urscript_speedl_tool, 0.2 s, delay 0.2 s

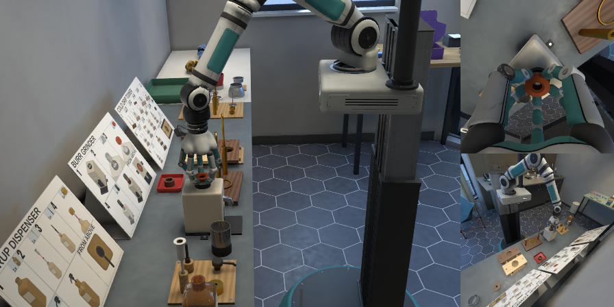R -117 682 1290, 0 100 0, 98 0 -19, 39, tips 0 -26 146, 26 -8 146, 16 23 146, -17 23 146, -26 -8 146. Base. Camera 864, -2 43 90, 100 4 0

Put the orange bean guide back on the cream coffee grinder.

speedl(in_tool([0.003, -0.001, -0.002, 0.00, 0.00, -0.02]), a=5)
rq_move(189)
set_thumb([0.000, -0.031, 0.010])
set_index([0.035, -0.010, 0.013])
set_middle([0.019, 0.035, 0.014])
set_ring([-0.024, 0.038, 0.016])
set_little([-0.036, -0.013, 0.013])
set_base([0.000, 0.000, 0.00])
